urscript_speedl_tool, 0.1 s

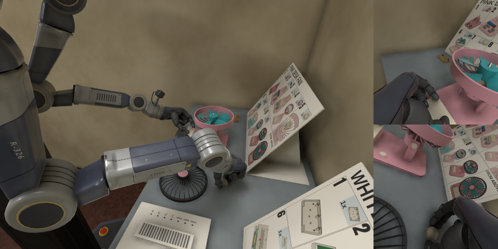R 102 474 414, 0 100 0, 68 1 73, 27, tips 15 26 125, 23 68 126, 6 68 125, -10 40 66, -21 39 60. L -4 444 671, 62 70 -36, -52 2 -85, 19, tips 19 -23 124, 17 -71 125, 6 -44 73, -9 -40 64, -21 -40 58. Base. Camera 490, -2 54 84, 100 3 0

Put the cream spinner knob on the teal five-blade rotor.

speedl(in_tool([-0.001, 0.000, 0.006, 0.00, 0.00, 0.00]), a=5) # right
rq_move(208) # right
set_thumb([0.001, 0.021, 0.000]) # right
set_index([0.000, -0.023, 0.000]) # right
set_middle([0.000, -0.019, 0.000]) # right
set_ring([0.000, 0.000, 0.000]) # right
set_little([0.000, 0.000, 0.000]) # right
speedl(in_tool([0.000, 0.000, 0.000, 0.00, 0.00, 0.00]), a=5) # left
rq_move(192) # left
set_thumb([0.000, 0.000, 0.000]) # left
set_index([0.000, 0.000, 0.000]) # left
set_middle([0.000, 0.000, 0.000]) # left
set_ring([0.000, 0.000, 0.000]) # left
set_little([0.000, 0.000, 0.000]) # left
set_base([0.000, 0.000, 0.00])
